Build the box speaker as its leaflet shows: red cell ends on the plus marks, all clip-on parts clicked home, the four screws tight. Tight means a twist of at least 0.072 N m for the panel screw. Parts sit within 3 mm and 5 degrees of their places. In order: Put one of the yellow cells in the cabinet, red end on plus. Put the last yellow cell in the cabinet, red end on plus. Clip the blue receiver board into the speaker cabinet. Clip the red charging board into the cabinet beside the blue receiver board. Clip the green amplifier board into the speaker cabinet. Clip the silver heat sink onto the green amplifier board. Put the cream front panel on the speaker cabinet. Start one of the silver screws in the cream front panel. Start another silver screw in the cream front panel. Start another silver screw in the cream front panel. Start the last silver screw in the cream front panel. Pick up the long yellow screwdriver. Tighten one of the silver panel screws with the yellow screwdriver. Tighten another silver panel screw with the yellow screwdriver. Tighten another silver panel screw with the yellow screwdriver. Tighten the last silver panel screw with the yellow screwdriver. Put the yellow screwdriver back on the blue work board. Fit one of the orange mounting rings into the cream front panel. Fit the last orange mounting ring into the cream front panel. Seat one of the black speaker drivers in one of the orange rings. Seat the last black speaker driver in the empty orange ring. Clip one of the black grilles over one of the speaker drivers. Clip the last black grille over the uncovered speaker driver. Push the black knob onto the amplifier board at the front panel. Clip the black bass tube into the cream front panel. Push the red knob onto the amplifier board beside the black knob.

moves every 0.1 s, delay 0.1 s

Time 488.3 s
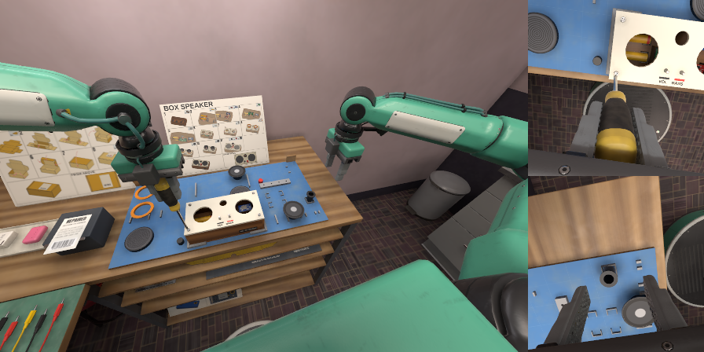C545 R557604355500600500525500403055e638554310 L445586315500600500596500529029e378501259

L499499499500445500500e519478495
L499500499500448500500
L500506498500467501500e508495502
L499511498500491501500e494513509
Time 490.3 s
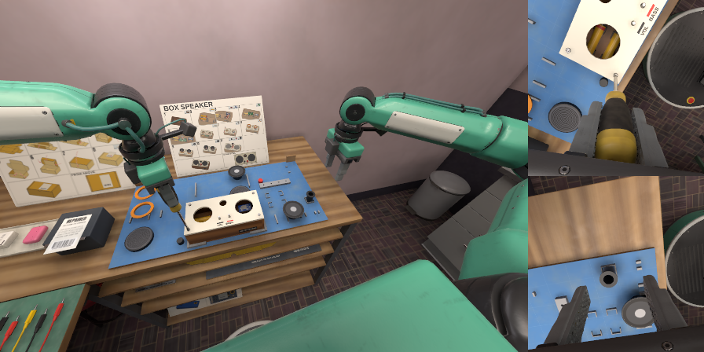C545 R557604355500600500525500403055e638554310 L446588316501600500549500413029e370516264

L498506498500530500500
L498506498499520500500
L498506498499515500500
L498506498500514500500
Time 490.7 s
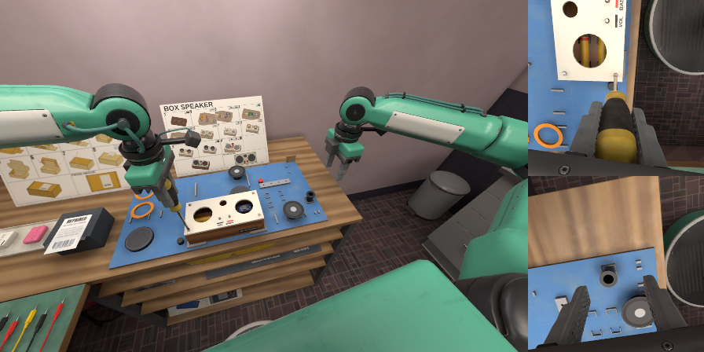C545 R557604355500600500525500403055e638554310 L446588316501600500506500400029e368520265

L499506498500514500500
L499506499499515500500
L499506499499524500500e500507504
L498506498500534500500
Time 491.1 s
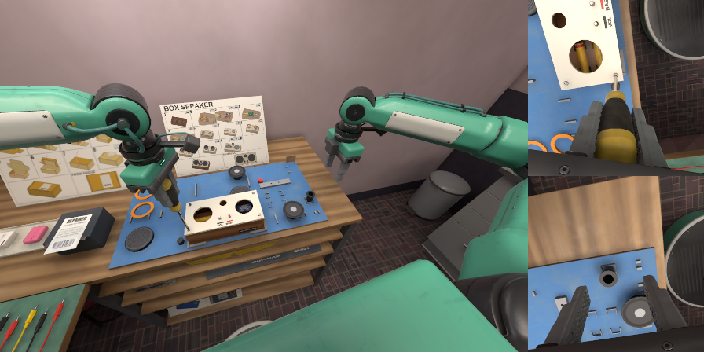C545 R557604355500600500525500403055e638554310 L446589316501600500488500401029e368522265

L498506498500538500500
L498506498500539500500
L498506499500540500500e498511504
L498506499500540500500e498511504
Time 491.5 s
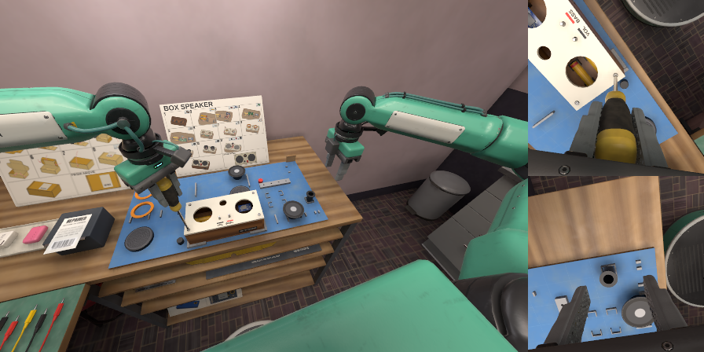C545 R557604355500600500525500403055e638554310 L446588315500600500441500420029e367525266

L499506499500539500500e498511504
L499505498500539500500e499511504
L499505498500540500500e499511504
L499499499500493500500e500499500
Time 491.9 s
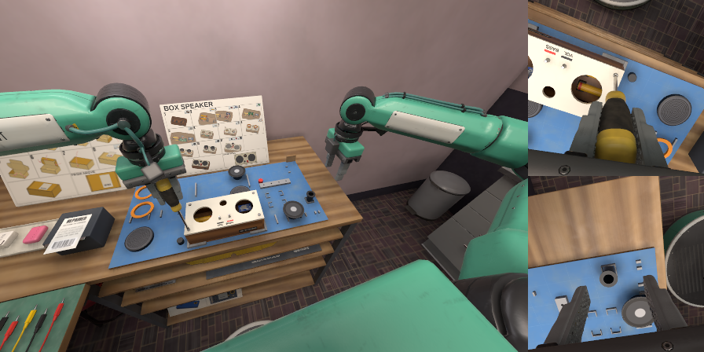C545 R557604355500600500525500403055e638554310 L446588315500600500404500470029e366529267

L499499499500476500500
hold
hold
hold
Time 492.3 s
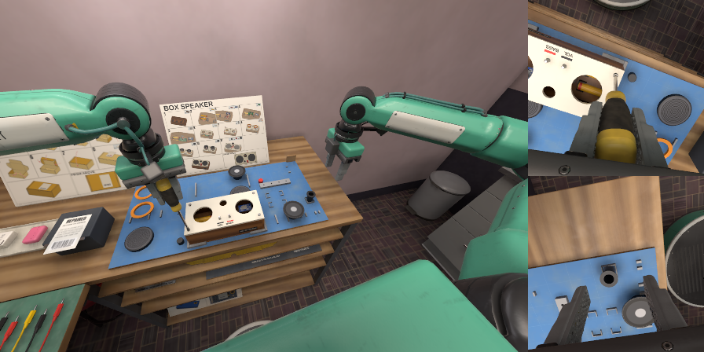C545 R557604355500600500525500403055e638554310 L446588315500600499409500458029e367528267

L499500499500505500500
L499499499500509500500
L499497499500507500500
L500494499
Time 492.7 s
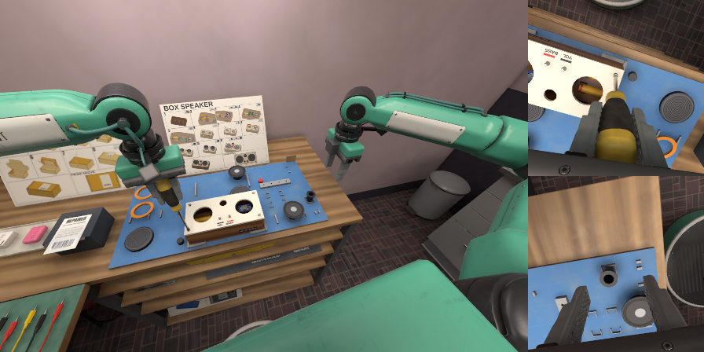C545 R557604355500600500525500403055e639554310 L446588315500600499406500465029e366528267

L500490498
L501488499501496500500
L507487501501480500500
L515487503500462500500e515481507
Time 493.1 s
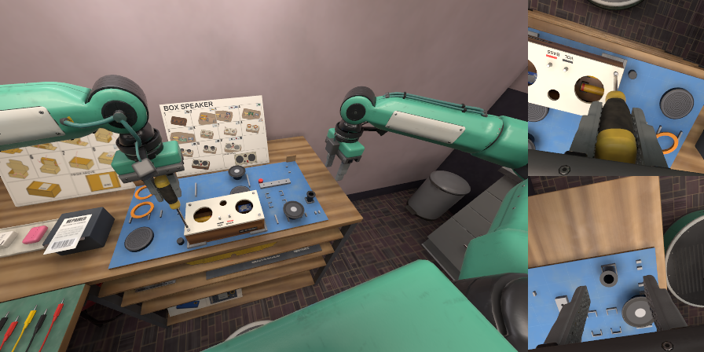C545 R557604355500600500525500403055e639554310 L446584315500600500408500460029e368526267

L521491504500450500500e520477509
L523496504500445500500e522479511
L523499504500444500500e523481511
L523499504500444500500e525480510
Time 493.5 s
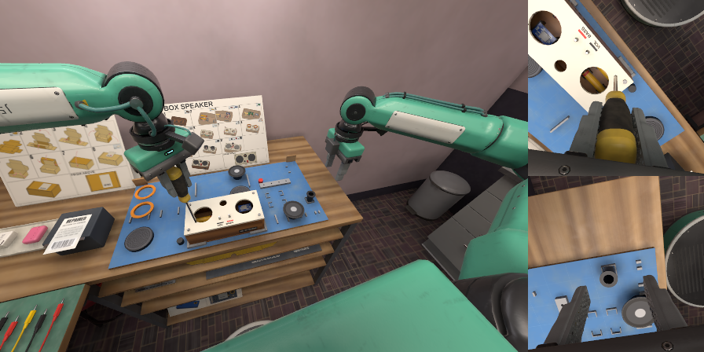C545 R557604355500600500525500403055e638554310 L455582318500600499459499409029e377516271

L523498504501443500500e526479509
L523498504501443501500e527478508
L523498504500443500500e529478507
L522499505500443500500e530479506
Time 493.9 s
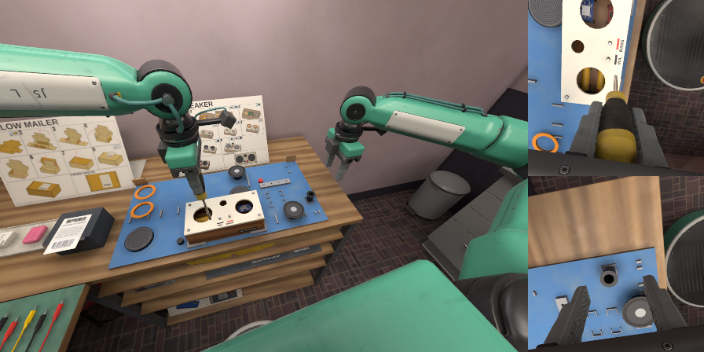C545 R557604355500600500525500403055e638554310 L465581320500600500541500409029e388506274

L522499505501443500500e531478504
L523498505501444500500e533478503
L523498504501443500500e536478501
L523498504500443500500e538478500
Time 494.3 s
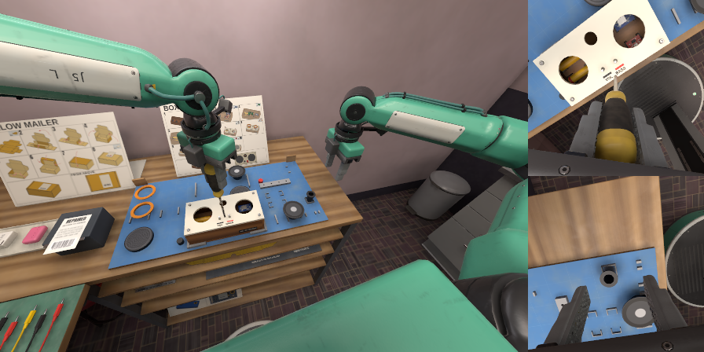C545 R557604355500600500525500403055e638554310 L474581322500600500591500460029e399499275

L522499504500444500500
L522498505500444500500
L522498505501444500500
L523498504501444500500
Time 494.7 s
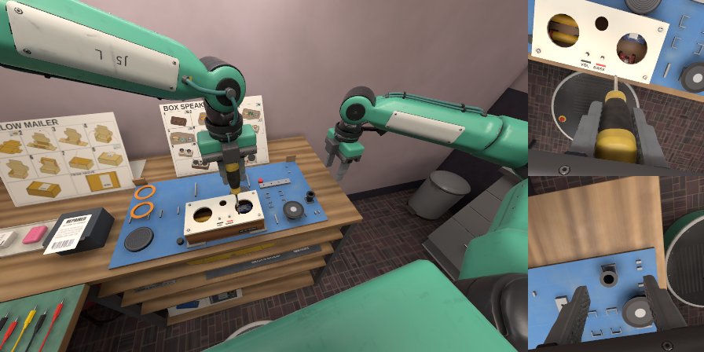C545 R557604355500600500525500403055e638554310 L485581325500600500586500551029e419487274

L522499504500444500500e547484493
L521499504500447500500
L517498503500458500500
L511498501500470500500
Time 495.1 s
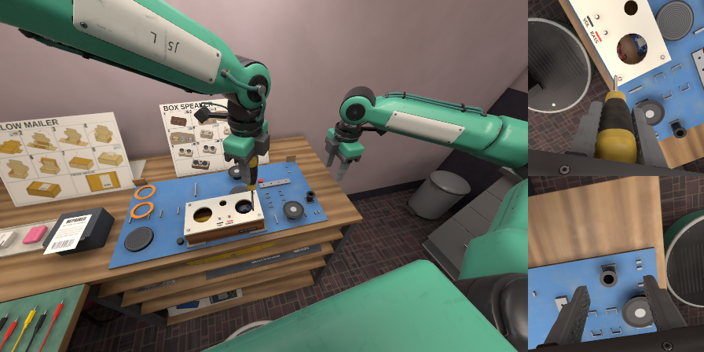C545 R557604355500600500525500403055e638554310 L494581328500600500532500595029e434482271

L504499500500484500500
hold
hold
hold
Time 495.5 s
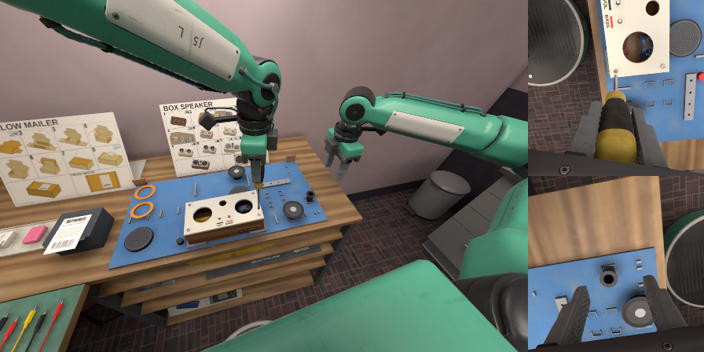C545 R556604355500600500525500403055e638554310 L497581328500600500504500600029e440480269

L500506498500502500500
L500513499500503500500e496510512
L500518499e492514516
L499517499501505499500e492513515
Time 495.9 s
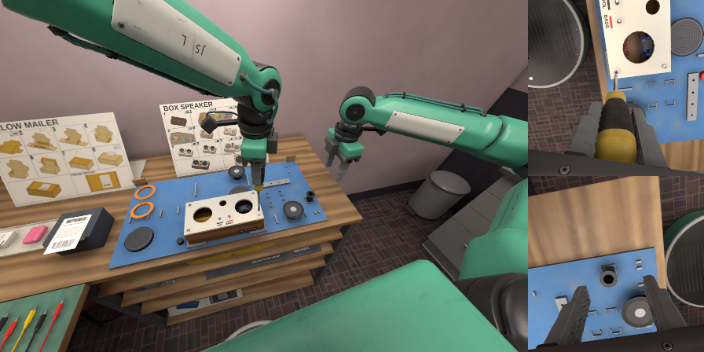C545 R556604355500600500525500403055e638554310 L497585329500600500506500600029e439483273

L499510498501523500500
L500503498501542500500
L500502498500552500500
L499502499499554500500
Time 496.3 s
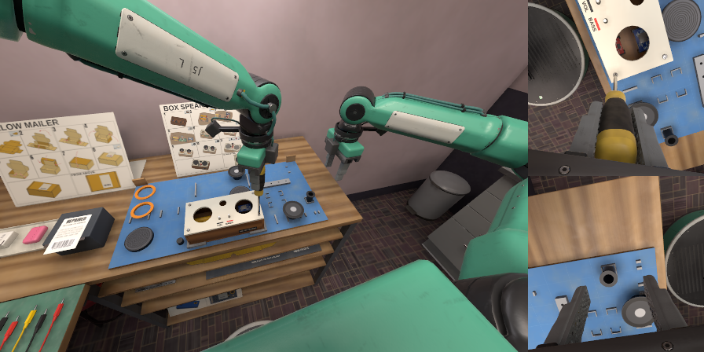C545 R556604355500600500525500403055e638554310 L497588329499600501537499593029e434487277

L498502499499554499500
L498502499500554499500
L499502498500554500500
L499502498500554500500
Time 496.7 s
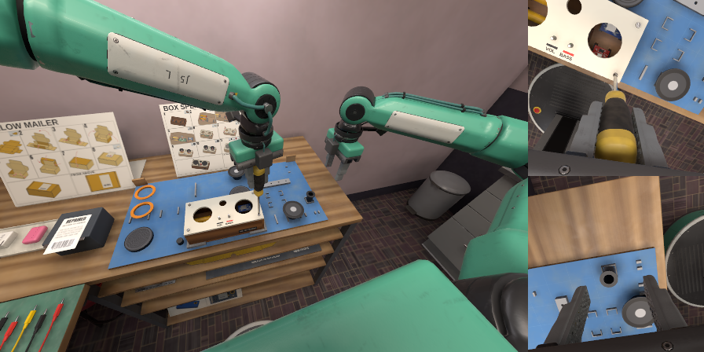C545 R557604355500600500525500403055e638554310 L497588329500600501596499529029e422498285

L499502498500554500500e486523514
L498502499500554500500
L498502499500555500500
L498502499500555500500e490523511
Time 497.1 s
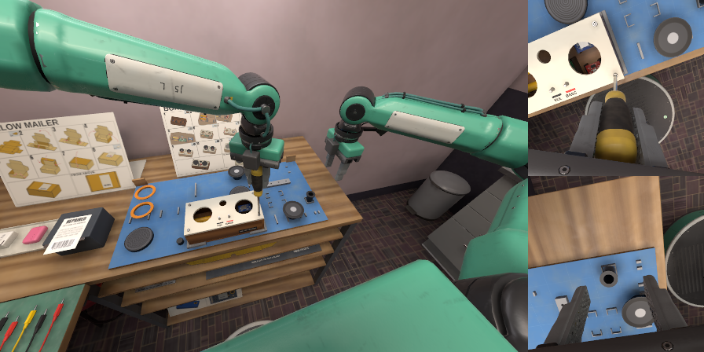C545 R557604355500600500525500403055e638554310 L497588328500600501588500452029e416507290

L498502499500554500500
L499502499500554500500
L499502499500554500500
L498502499500553500500e495519508
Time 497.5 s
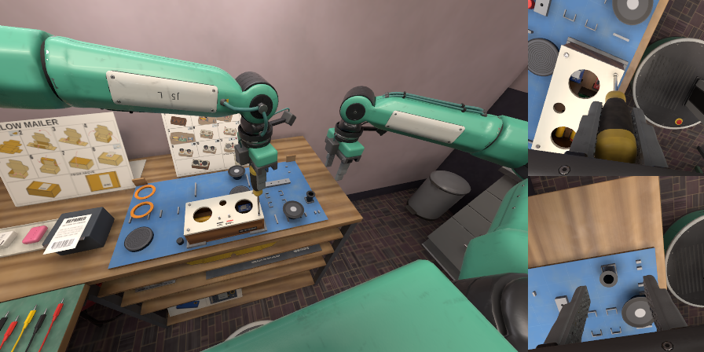C545 R557604355500600500525500403055e638554310 L497588328501600500536500407029e413514293

L498502498500554500500
L499502498501551500500
L499502499500532500500
L499502499500512500500
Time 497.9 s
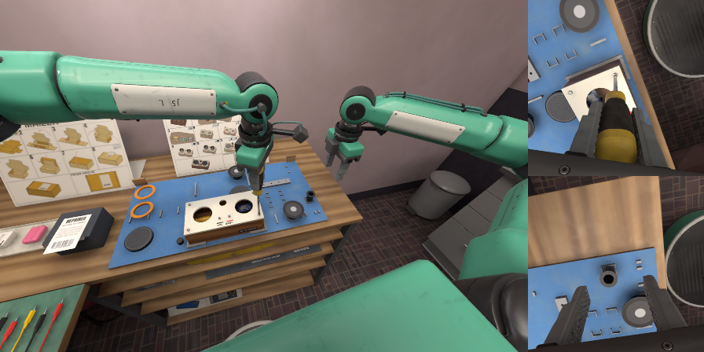C545 R557603355500600500525500403055e638554310 L497588328500600500461500408029e411521295

hold
hold
L499495499500502500500
L499489498500500500500
